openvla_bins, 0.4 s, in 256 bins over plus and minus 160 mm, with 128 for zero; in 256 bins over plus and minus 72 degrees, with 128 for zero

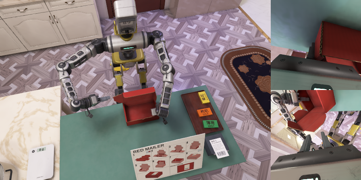R -190 57 1107, 81 -17 56, -50 28 82, 34. L 157 146 1249, -8 2 100, -98 20 -8, 9. Base. Camera 1960, -3 -51 -86

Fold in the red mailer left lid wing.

122 119 154 193 107 166 79 128 128 128 128 128 128 10 128 128 128
